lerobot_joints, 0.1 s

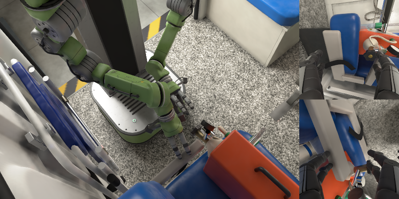R joints -21 -34 53 89 139 98 12, 478 -99 662, 48 -2 -87, -81 37 -46, 93, tips 18 -55 147, 18 54 147, -18 54 147, -18 -53 147. L joints -76 -32 26 54 -73 -78 -28, 355 41 508, 97 -12 -22, 21 -5 98, 126, tips 19 74 146, 18 -74 146, -18 -74 147, -18 74 146. Torso joints 522. Camera 700 -303 1740, -37 19 -91, 62 78 -9
{"right_j1.pos": -20.7, "right_j2.pos": -34.2, "right_j3.pos": 53.0, "right_j4.pos": 89.3, "right_j5.pos": 139.0, "right_j6.pos": 97.6, "right_j7.pos": 12.2, "right_grip.pos": 74, "right_thumb_x.pos": 18.4, "right_thumb_y.pos": -54.6, "right_thumb_z.pos": 146.8, "right_index_x.pos": 18.4, "right_index_y.pos": 54.3, "right_index_z.pos": 146.7, "right_middle_x.pos": -18.4, "right_middle_y.pos": 54.3, "right_middle_z.pos": 146.7, "right_ring_x.pos": -18.4, "right_ring_y.pos": -52.9, "right_ring_z.pos": 146.7, "left_j1.pos": -75.9, "left_j2.pos": -32.4, "left_j3.pos": 26.1, "left_j4.pos": 54.0, "left_j5.pos": -73.0, "left_j6.pos": -77.8, "left_j7.pos": -28.4, "left_grip.pos": 100, "left_thumb_x.pos": 18.5, "left_thumb_y.pos": 74.1, "left_thumb_z.pos": 146.3, "left_index_x.pos": 18.4, "left_index_y.pos": -74.4, "left_index_z.pos": 146.2, "left_middle_x.pos": -18.4, "left_middle_y.pos": -74.1, "left_middle_z.pos": 146.9, "left_ring_x.pos": -18.4, "left_ring_y.pos": 73.6, "left_ring_z.pos": 146.4, "t1.pos": 521.6}

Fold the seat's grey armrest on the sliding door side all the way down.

{"right_j1.pos": -19.0, "right_j2.pos": -34.8, "right_j3.pos": 52.6, "right_j4.pos": 88.1, "right_j5.pos": 141.9, "right_j6.pos": 95.5, "right_j7.pos": 2.0, "right_grip.pos": 73, "right_thumb_x.pos": 18.4, "right_thumb_y.pos": -54.5, "right_thumb_z.pos": 146.9, "right_index_x.pos": 18.4, "right_index_y.pos": 54.2, "right_index_z.pos": 146.5, "right_middle_x.pos": -18.4, "right_middle_y.pos": 54.2, "right_middle_z.pos": 146.5, "right_ring_x.pos": -18.4, "right_ring_y.pos": -48.5, "right_ring_z.pos": 146.9, "left_j1.pos": -75.8, "left_j2.pos": -32.4, "left_j3.pos": 26.1, "left_j4.pos": 54.0, "left_j5.pos": -73.1, "left_j6.pos": -77.7, "left_j7.pos": -28.5, "left_grip.pos": 100, "left_thumb_x.pos": 18.5, "left_thumb_y.pos": 74.0, "left_thumb_z.pos": 146.3, "left_index_x.pos": 18.4, "left_index_y.pos": -74.2, "left_index_z.pos": 146.1, "left_middle_x.pos": -18.4, "left_middle_y.pos": -74.1, "left_middle_z.pos": 147.0, "left_ring_x.pos": -18.4, "left_ring_y.pos": 73.9, "left_ring_z.pos": 147.2, "t1.pos": 521.5}
